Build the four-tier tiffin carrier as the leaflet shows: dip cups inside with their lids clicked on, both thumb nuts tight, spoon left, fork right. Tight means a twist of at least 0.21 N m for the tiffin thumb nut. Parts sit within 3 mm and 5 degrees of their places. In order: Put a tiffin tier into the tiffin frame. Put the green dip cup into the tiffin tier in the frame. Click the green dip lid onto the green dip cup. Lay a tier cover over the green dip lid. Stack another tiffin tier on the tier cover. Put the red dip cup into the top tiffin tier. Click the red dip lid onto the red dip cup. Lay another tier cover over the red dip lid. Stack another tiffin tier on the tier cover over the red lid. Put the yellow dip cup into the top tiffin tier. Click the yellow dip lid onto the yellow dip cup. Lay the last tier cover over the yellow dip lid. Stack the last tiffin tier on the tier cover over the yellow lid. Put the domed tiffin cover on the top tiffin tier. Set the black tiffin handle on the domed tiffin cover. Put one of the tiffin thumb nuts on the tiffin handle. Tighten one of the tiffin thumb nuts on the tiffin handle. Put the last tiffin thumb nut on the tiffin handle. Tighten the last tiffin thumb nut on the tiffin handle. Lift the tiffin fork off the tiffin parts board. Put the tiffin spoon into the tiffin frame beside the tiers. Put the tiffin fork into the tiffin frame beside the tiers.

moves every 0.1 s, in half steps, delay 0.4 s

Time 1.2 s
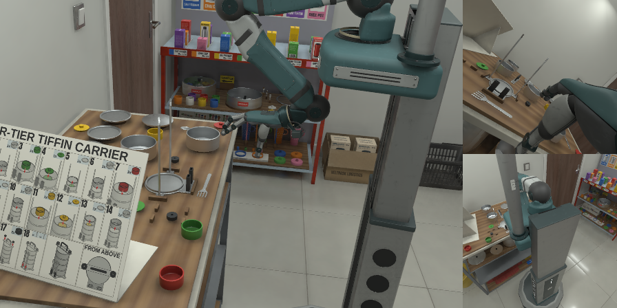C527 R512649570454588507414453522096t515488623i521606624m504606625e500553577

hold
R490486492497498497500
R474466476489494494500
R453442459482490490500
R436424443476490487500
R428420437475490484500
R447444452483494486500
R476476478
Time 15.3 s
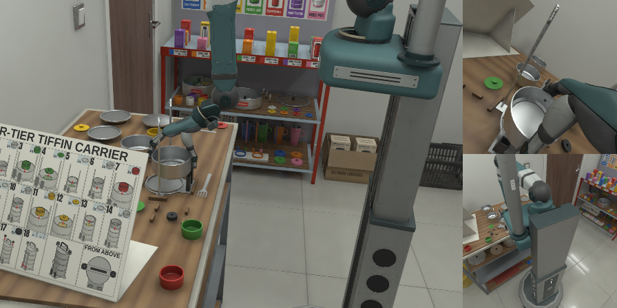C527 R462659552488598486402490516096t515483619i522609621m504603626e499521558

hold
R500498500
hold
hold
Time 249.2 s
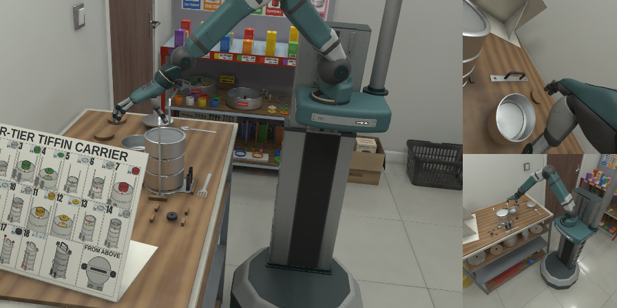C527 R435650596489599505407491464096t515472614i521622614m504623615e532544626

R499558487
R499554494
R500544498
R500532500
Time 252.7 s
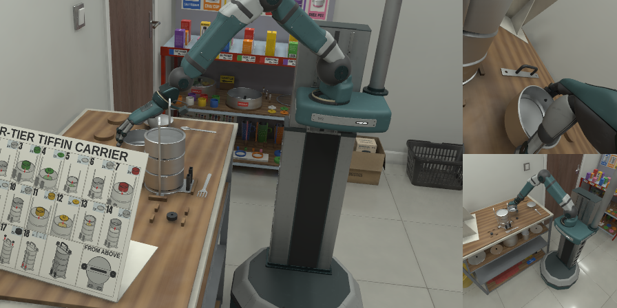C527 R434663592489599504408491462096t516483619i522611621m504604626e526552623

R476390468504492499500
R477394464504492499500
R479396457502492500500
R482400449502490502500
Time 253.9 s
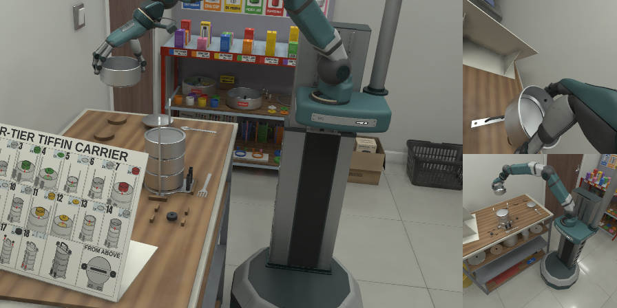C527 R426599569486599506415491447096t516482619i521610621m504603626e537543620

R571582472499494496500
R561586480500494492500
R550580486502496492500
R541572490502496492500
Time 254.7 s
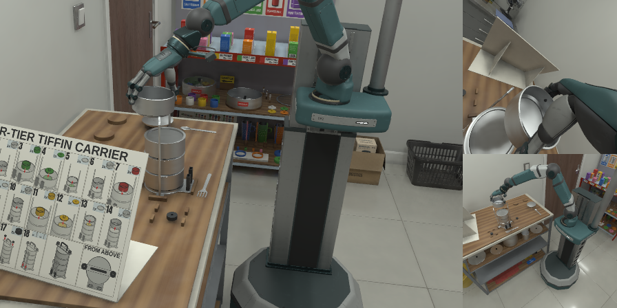C527 R452615551484599499423487438096t516482619i521609621m504603626e550536617

hold
hold
hold
R500500500500500500500
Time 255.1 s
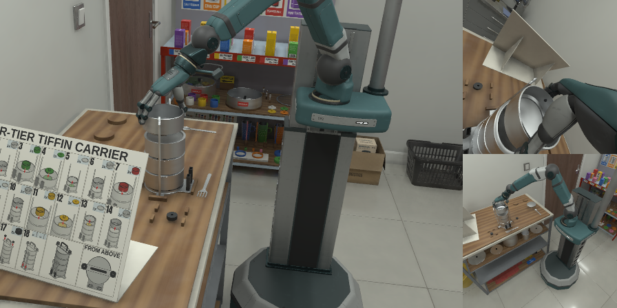C527 R458626550488599500423491437096t516482619i521609621m504603626e549536616

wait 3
R503514503498502500500
R505528505496504499500
R503530503
R502518500
R500508498
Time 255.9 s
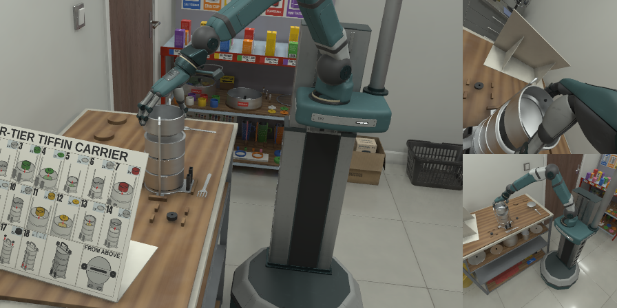C527 R458626550488599500423491437096t516482619i521609621m504603626e549537616

hold
hold
hold
hold
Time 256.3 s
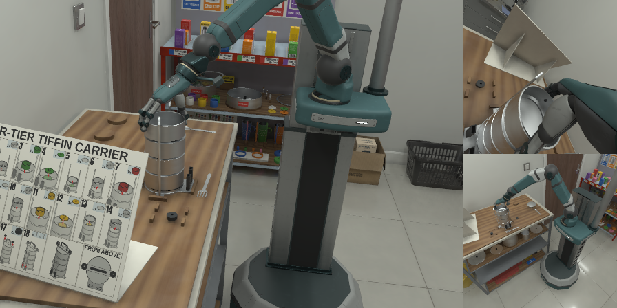C527 R458631551489599499422490438096t516482619i521609621m504603626e548537615

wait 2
Rt497502501i500496502m500496501
Rt500501500i500500501m500499500
Rt501498499i500502499m500502500
Rt503496498i500502497m500504498
Rt501491496i500510492m500517490
Rt499489493i500512491m500515490
Rt499491493i500507496m500513492
Rt495495494
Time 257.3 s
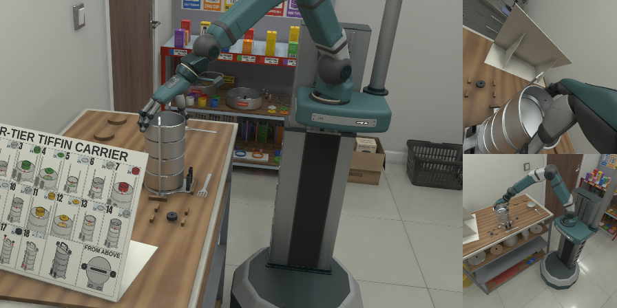C527 R458631551489599499422490438096t516479618i521613620m504605626e548537615

R500494500t497498495
R500484500
R500470500
R500456500t501501501
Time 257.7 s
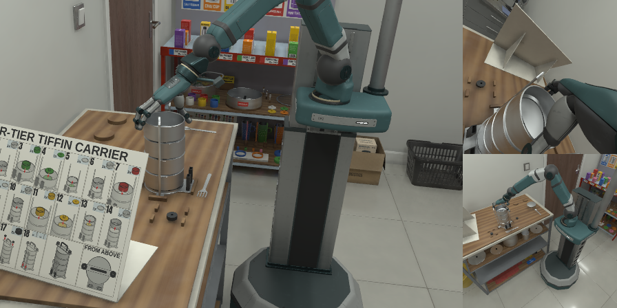C527 R458631551489599499422490438096t515467610i521622613m504621616e548537615

R500452500t502504505
R500454500t502504505
R500466500
hold
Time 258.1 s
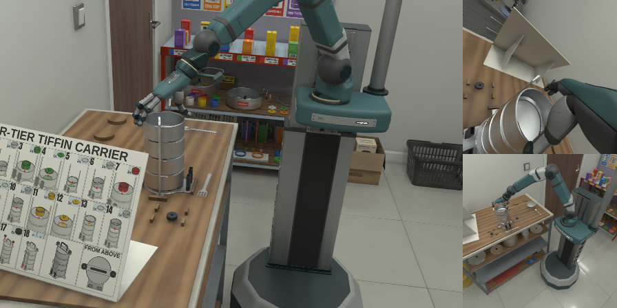C527 R458627551489599499422490438096t513467607i521622614m504622615e549537616

hold
Rt500500501
hold
Rt500501501
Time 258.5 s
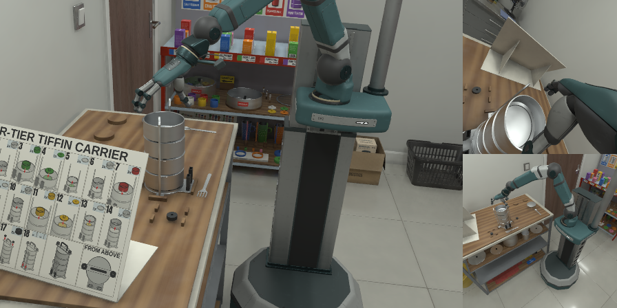C527 R458619551488599499422490438096t515471612i521622614m504622615e552535618

hold
hold
hold
R497488514502500502500t500504503i500496504m500495504
R495480534501502504500
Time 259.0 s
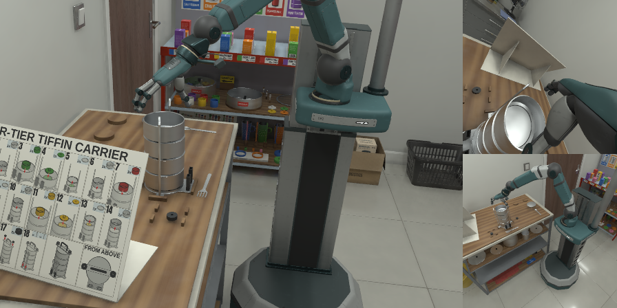C527 R458619551489599499422490438096t515472614i521622614m504622615e552535618

R490494565503504505500i500495504
R485516589505508505500t500502501
R480534602507508504500
R479542606509510504500t500500499i500498500m500499500
R482546604508510502500t500499499i500500499
R482546604508510502500t501500501
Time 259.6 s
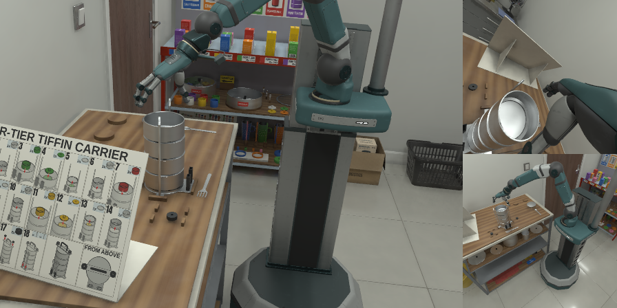C527 R457618560486599501421489440096t515476617i521617618m504617619e554532622

R479546606510510502500t500501501i500501500
R479548606510512500500m500501500
R479548606508512500500
R481548606508512500500
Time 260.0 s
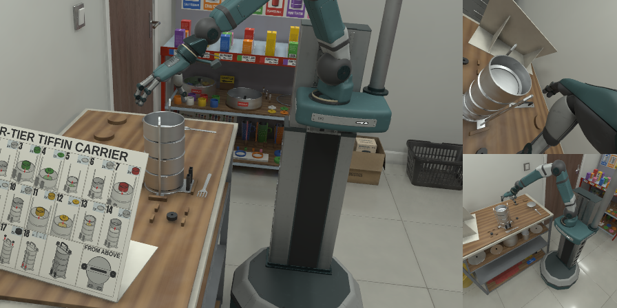C527 R453625578484598506418490444096t515476616i521615618m504617619e553532626

R481548606510512502500
R481550606510510502500
R481548606510510502500
R484550605510510500500
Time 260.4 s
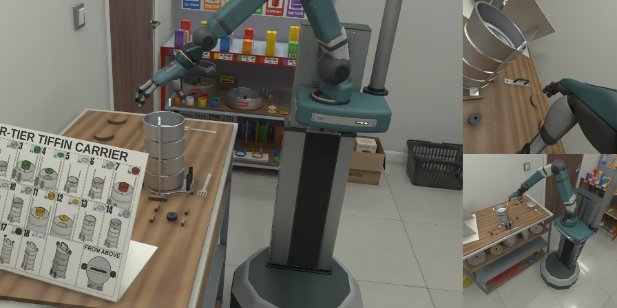C527 R449636602484598514413493452096t515478617i521616618m504617619e548533631

R484548605510510500500
R482548604510510502500
R482548604510510502500
R484548603510510502500
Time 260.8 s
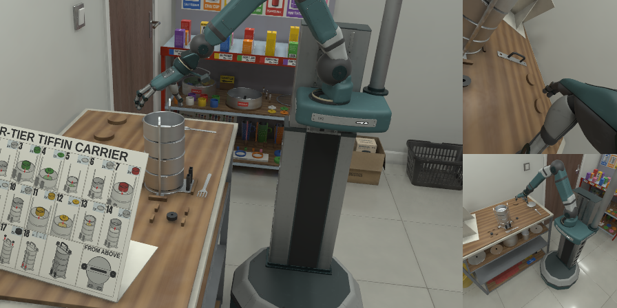C527 R446645620484597521410495457096t515478617i521616618m504617619e543536635

R487542589510508502500
R491532572508504502500
R495518542506502501500
hold
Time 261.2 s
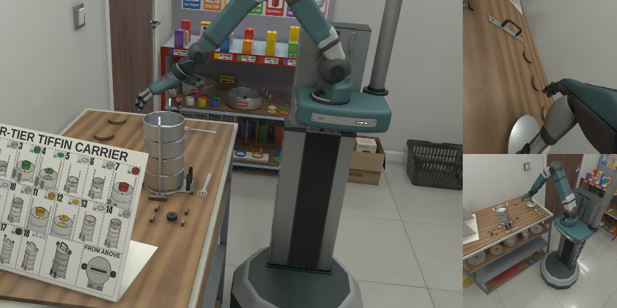C527 R442655641486595528407497463096t515478617i521616618m504617619e535541641

hold
hold
R500500502
hold
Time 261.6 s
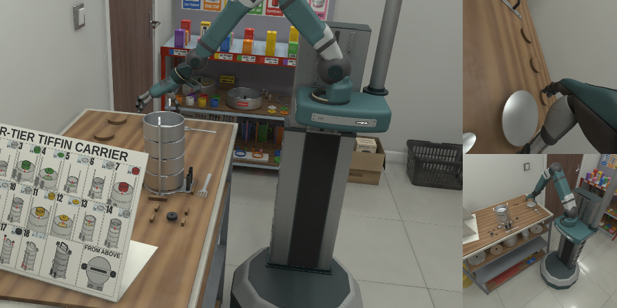C527 R440662656486593533406498467096t515478617i521616618m504617619e530545646

hold
hold
R500518500
R498536500
R498546498
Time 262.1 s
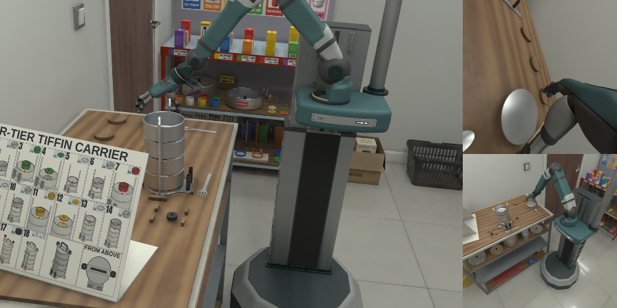C527 R440662656486593534406498467096t515478617i521616618m504617619e530545646

R498542498500500502500
R500534498
R500524500
R500512500
